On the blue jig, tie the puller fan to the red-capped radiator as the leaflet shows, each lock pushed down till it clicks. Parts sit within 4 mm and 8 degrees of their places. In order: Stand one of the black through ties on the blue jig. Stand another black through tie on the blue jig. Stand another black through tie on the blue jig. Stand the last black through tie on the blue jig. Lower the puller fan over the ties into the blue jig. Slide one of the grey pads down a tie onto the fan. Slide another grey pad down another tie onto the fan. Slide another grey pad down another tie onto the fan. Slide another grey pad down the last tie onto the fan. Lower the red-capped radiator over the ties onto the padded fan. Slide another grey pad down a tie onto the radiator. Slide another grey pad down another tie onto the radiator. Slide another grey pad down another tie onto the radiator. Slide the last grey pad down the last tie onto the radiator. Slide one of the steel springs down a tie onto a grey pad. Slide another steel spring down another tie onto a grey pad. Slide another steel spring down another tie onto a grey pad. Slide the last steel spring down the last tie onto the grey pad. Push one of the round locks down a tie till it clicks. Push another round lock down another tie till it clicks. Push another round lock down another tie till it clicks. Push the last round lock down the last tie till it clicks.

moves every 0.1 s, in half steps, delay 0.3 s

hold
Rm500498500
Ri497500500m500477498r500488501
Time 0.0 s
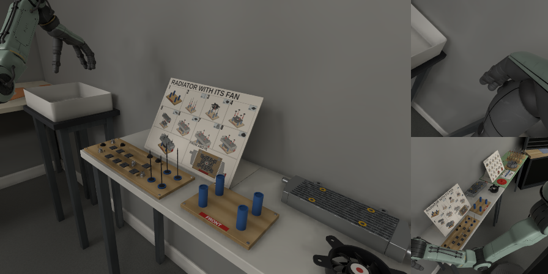C522 R371542518500600500548500587115t519487648i527625649m505626650r484626645e360540424

Ri495500500m501448482r500451492
Ri493500499m502436455r502430465
Rm502453450r503440438
Rm502480464r504472445
hold
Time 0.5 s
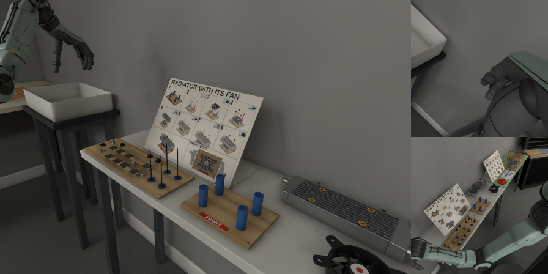C522 R371542518500600500548500587099t519487648i524624649m506586640r483592643e360540424

Rm500498492r500500491
Ri500501500m500499494
R500498500t500503501i500497500m500500496
R500496500t500507501i500494500
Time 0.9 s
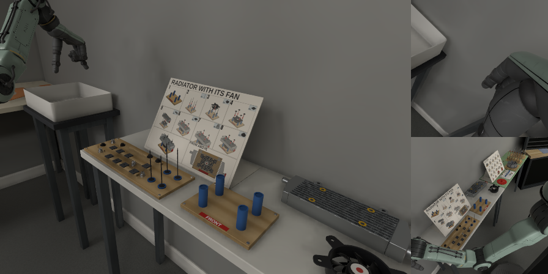C522 R371542518500600500548500587081t520487647i520621650m508553595r487548582e360540424

R500496500t500510501i500491500
R500496500t500511500i500490500
R500496500t500510500i500490500
Rt500510500i500489498
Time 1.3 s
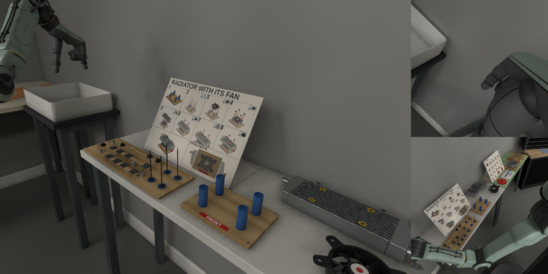C522 R371541518500600500548500587073t520492649i520616650m508553590r487548580e360540424

Rt500510500i500489492
Rt500510495i501490486
Rt501511488i502491483
Rt501510484i502492488
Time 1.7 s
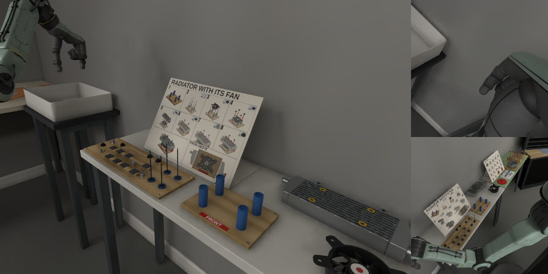C522 R371541519500600500548500587053t520505649i520601649m508553590r487548580e360540425

Rt501507487i501491495 B500500497
Rt501507491i501490499 B500500491
Rt501508495i501489500 B500500483
Rt501510498i502489500 B500500475
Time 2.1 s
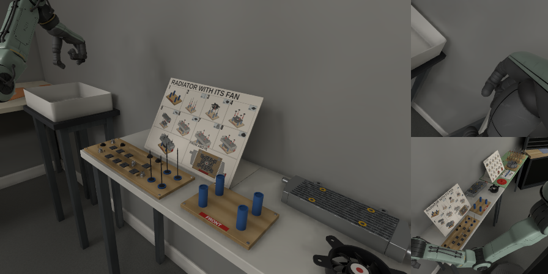C522 R371541519500600500548500587032t521519635i522588631m508553590r487548580e360540425

R504500499t501508499i501495500 B500500467
Rt500506500i500495500 B500500460
Rt500507500i500498500 B500500454
R502500498t500508500i500498500 B500500448
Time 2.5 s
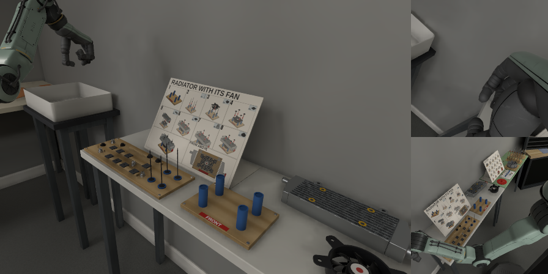C522 R381541517500600500554500584016t522529629i524575631m508553590r487548580e364540424

Rt500501498i501495498m500500499r500500499 B500500444
Rt500497500i500499500m500500499 B500500440
Rt500499500m500500501 B500500438
Rt500503501m500500501 B500500436
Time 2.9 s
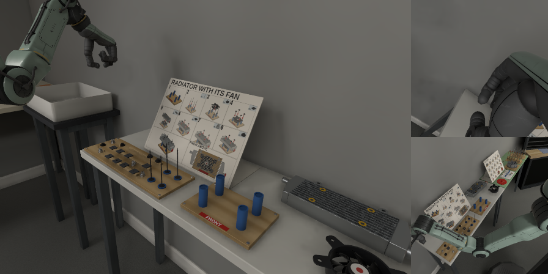C522 R408541510500600500566500575006t522538629i524573631m508553590r487548580e375540421

Rt500505500i500501500 B500500435
Rt500504498i500497498m500500499 B500500435
Rt500502500i500501500 B500500436
B500500438
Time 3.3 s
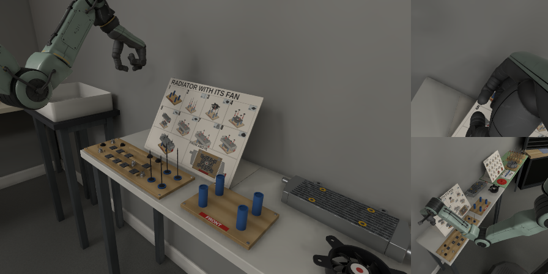C522 R439541495500600500579500561005t522538629i524572631m508552590r487548579e390540415

Ri500502501 B500500442
Rm500500501 B500500447
B500500452
B500500458
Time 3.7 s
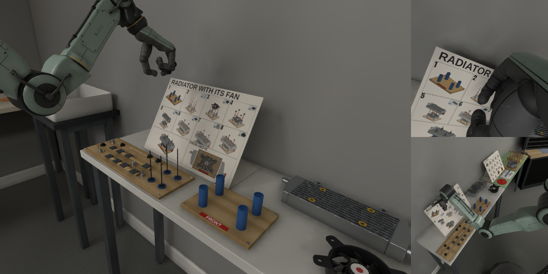C522 R468541475500600500589500545003t523540629i524572630m508552589r487548579e404540405

B500500464
B500500471
R498500502 B500500479
B500500488
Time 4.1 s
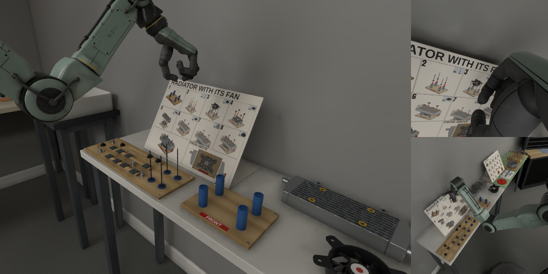C522 R486541457500600500595500531003t523541629i524572631m508552590r487548579e413540396

R498498502 B500500495
hold
hold
R500500500
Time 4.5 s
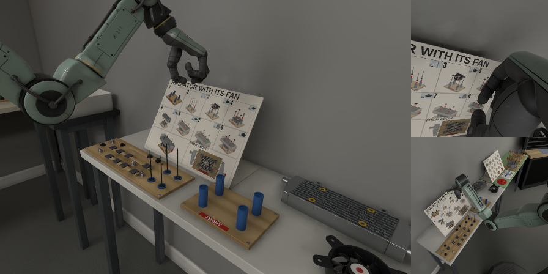C522 R492541449500600500597500526003t523541629i524572631m508552590r487548579e417540392

hold
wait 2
R498500502 B500500499
R496500503 B500500498
R496500503 B500500496
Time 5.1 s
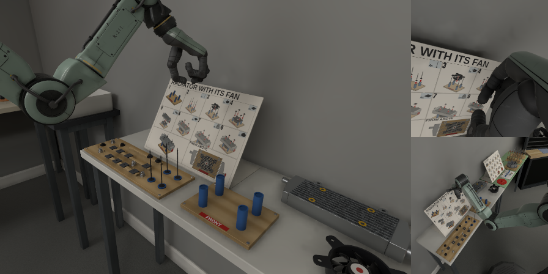C522 R492541449500600500597500526003t523541629i524572631m508552590r487548579e417540392

R497500505500498500500 B500500495
R497500505 B500500495
R495500507500498500500 B500500494
R492500510 B500500493
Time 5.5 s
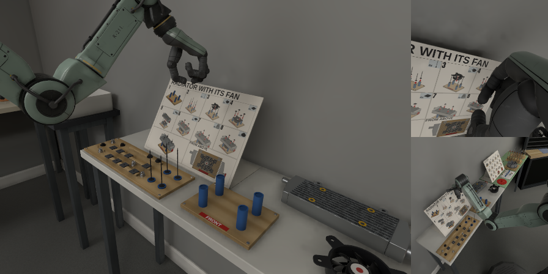C522 R492541449500600500597500525003t523541629i524572631m508552590r487548579e417540392

R490498512500498500500 B500500492
R490498514500496500500 B500500491
R489500516 B500500490
R487500517500496500500 B500500489
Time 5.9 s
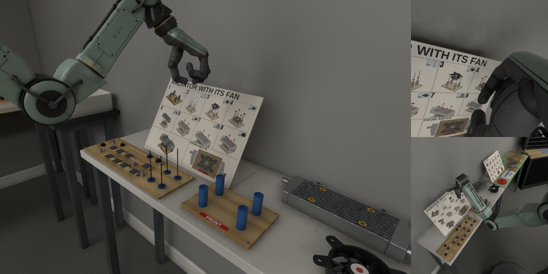C522 R493541448500600500597500525003t523541629i524572631m508552590r487548579e417540391

R485500519500496500500 B500500488
R483500521500496500500 B500500487
R482500524500496500500 B500500486
R480500526500494500500 B500500485
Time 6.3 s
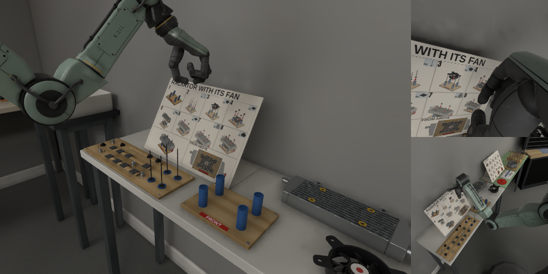C522 R493541447500600500597500525003t523541629i524572631m508552590r487548579e418540391

R481500528500494500500 B500500485
R477500531502494500500 B500500484
R475500533502494500500 B500500483
R475500533500494502500 B500500483
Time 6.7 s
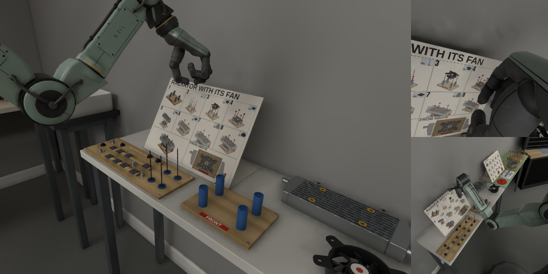C522 R494541446500600500597500524003t523541629i524572631m508552590r487548579e418539390

R475500533500492502500 B500500482
R474500535500492500500 B500500481
R472500536500492500500 B500500480
R472498537500492500500 B500500480
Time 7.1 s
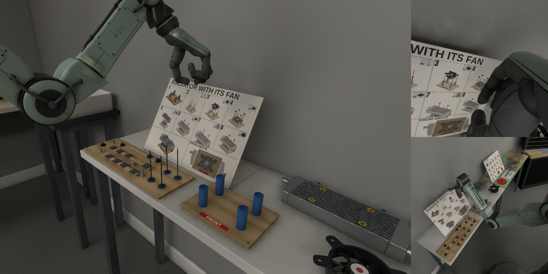C522 R494541446500600500597500524003t523541629i524572631m508552590r487548579e418539389

R471500540500492500500 B500500479
R469500540500492500500 B500500479
R469500542500492500500 B500500478
R469500542502492500500 B500500478
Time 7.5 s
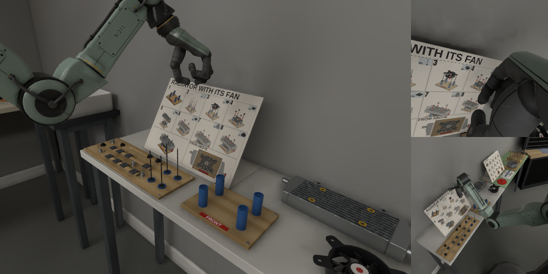C522 R495541446500600500597500524003t523541629i524572631m508552590r487548579e419539389

R467500544502492500500 B500500478
R465500545500490500500 B500500477
R465500545500490502500 B500500476
R466500547500490502500 B500500476
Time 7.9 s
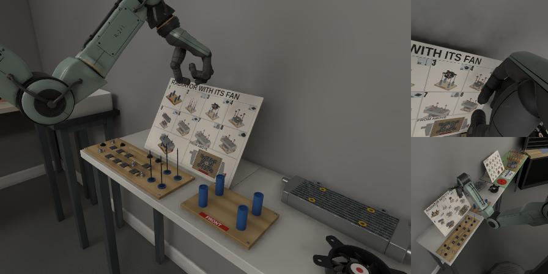C522 R495541445500600500597500523003t523541629i524572631m508552590r487548579e419538388

R466498547500490500500 B500500476
R464498547500490500500 B500500476
R464500549502490500500 B500500476
R464500549502490500500 B500500476
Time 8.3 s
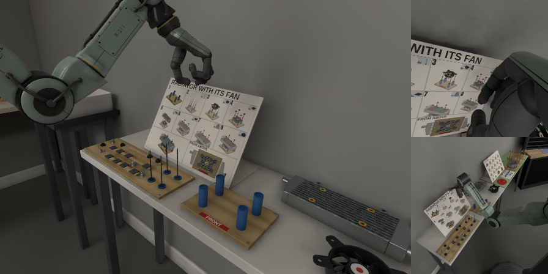C522 R495541445500600500597500523003t523541629i524572631m508552590r487548579e419538387

R462500549500490500500 B500500476
R462500549500490500500 B500500475
R464500547500490500500 B500500475
R464500547500490500500 B500500475
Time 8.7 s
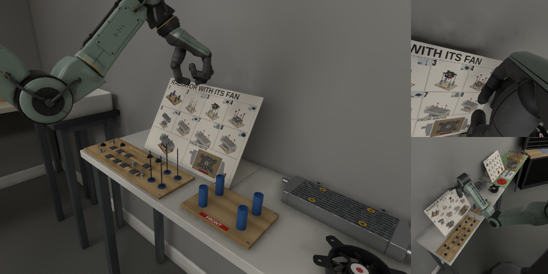C522 R495541445500600500597500524003t523541629i524572631m508552590r487548579e419537386

R462498549500490502500 B500500476
R462500551500490502500 B500500476
R462500551502490500500 B500500476
R462500549502490500500 B500500476
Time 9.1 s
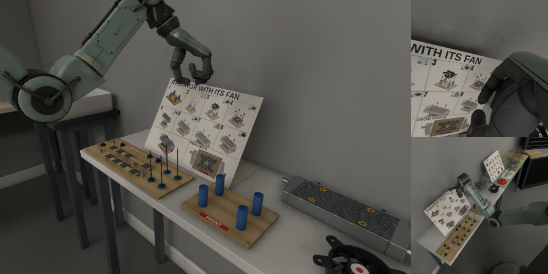C522 R495541445500600500597500523003t523541629i524572631m508552590r487548579e418537386

R464498547500490500500 B500500476
R464498547500490500500 B500500477
R464500547500490500500 B500500477
R464500547500490500500 B500500477
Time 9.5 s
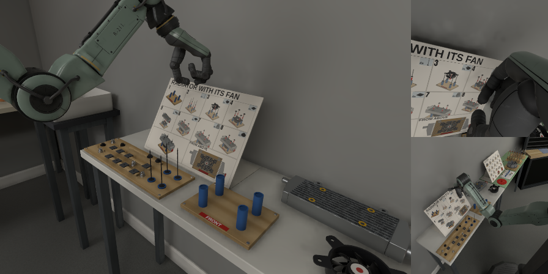C522 R494541446500600500597500524003t523541629i524572631m508552590r487548579e418536385

R466500547502492500500 B500500478
R466500547502492502500 B500500478
R465500545500490502500 B500500479
R465500543500490500500 B500500479
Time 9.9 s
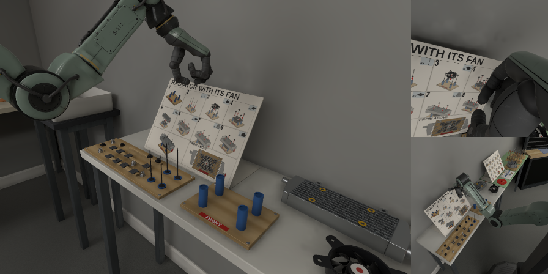C522 R494541446500600500597500524003t523541629i524572631m508552590r487548579e418535385

R467500542500492500500 B500500480
R469500540500492500500 B500500480
R469500540500490500500 B500500481
R471500540502492500500 B500500482
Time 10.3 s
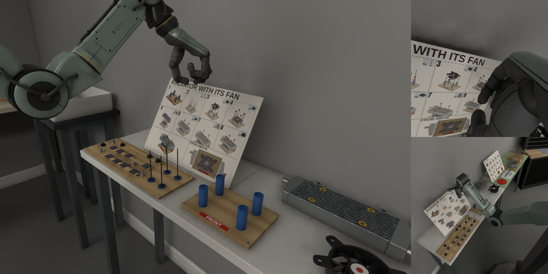C522 R494541447500600500597500524003t523541629i524572631m508552590r487548579e418534385

R471498540502492500500 B500500483
R472498536500492500500 B500500483
R472500536500492500500 B500500483
R473500533500494500500 B500500484
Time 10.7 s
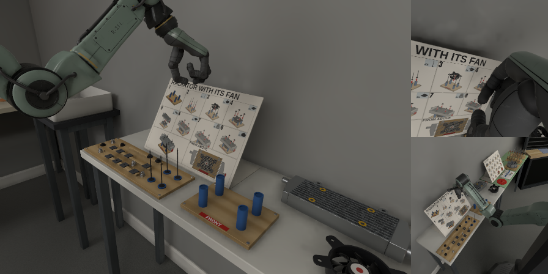C522 R493541448500600500597500525003t523541629i524572631m508552590r487548579e417533384

R475500531500494500500 B500500486
R475498531500494500500 B500500487
R477500531500494502500 B500500487
R479500528500494502500 B500500488
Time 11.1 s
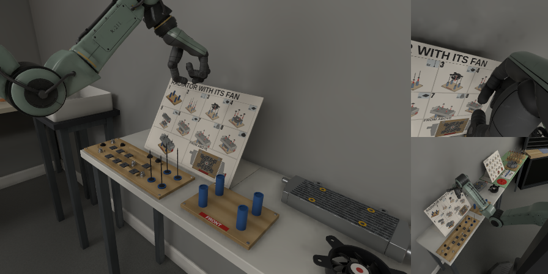C522 R492541448500600500597500525003t523541629i524572631m508552590r487548579e416533384

R480500524502494500500 B500500489
R482500522502494500500 B500500490
R482500522500496500500 B500500491
R483498521500496500500 B500500492
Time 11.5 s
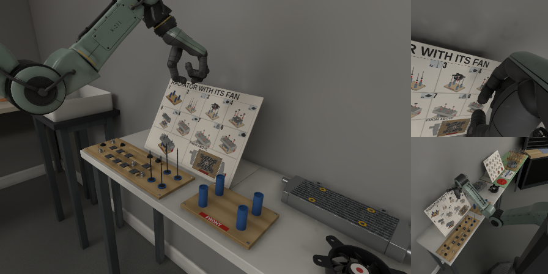C522 R492541450500600500597500526003t523541629i524572631m508552590r487548579e416532385

R485500519 B500500493
R488500514500498500500 B500500494
R490500512500496500500 B500500495
R490500512 B500500495
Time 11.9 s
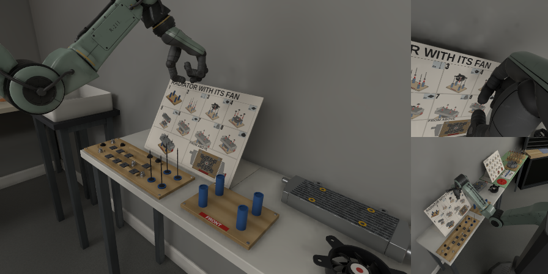C522 R491541451500600500596500527003t523541629i524572631m508552590r487548579e416532385

R492500510500498500500
R494498509 B500500498
R494498509500498500500
R508500488500502500500
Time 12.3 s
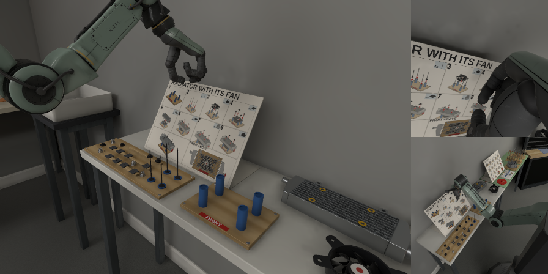C522 R490541451500600500596500527003t523541629i524572631m508552590r487548579e415532385

R516500477500504500500 B501500501
R509500484 B502500502
R501500496500502500500 B503500504
R498500500 B504500506
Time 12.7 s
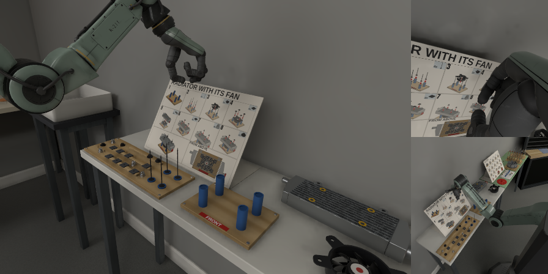C522 R491541450500600500596500526003t523541629i524572631m508552590r487548579e415531385

R496500501500502500500 B505500507
R496500499 B505500507
R499500494500502500500 B506500508
R499500492500504500500 B507500509
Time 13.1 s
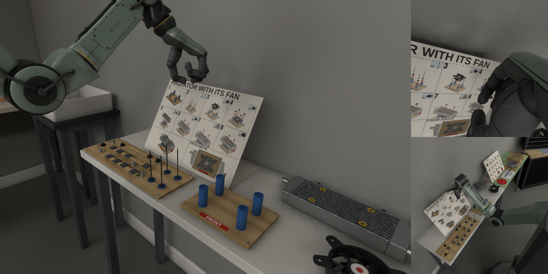C522 R491541450500600500596500527003t523541629i524572631m508552590r487548579e416532384

R499500492 B508500511
R499500494500502500500 B509500512
R501500492500504500500 B510500512
R500500490500506500500 B511500513
